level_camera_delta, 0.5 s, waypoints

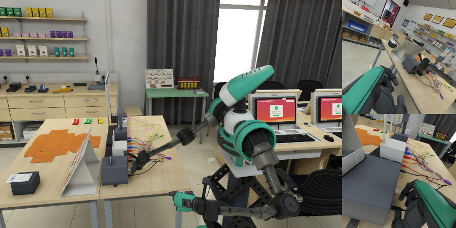R -219 882 1306, -38 92 -1, -3 -1 100, 12, tips 15 27 106, 18 64 108, 6 44 68, -11 42 59, -22 41 54. L 69 718 921, 0 40 92, 100 -1 1, 14, tips 17 -27 107, 17 -67 108, 7 -43 75, -10 -41 66, -22 -39 60. Base. Camera 934, 1 35 94, 100 -3 0

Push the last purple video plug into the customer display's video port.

R560434490499439502498t502501500i500501500m500499506r501498506l500499504 L500500500t500500500i500500500m500500500r500500500l500500500 B500500500
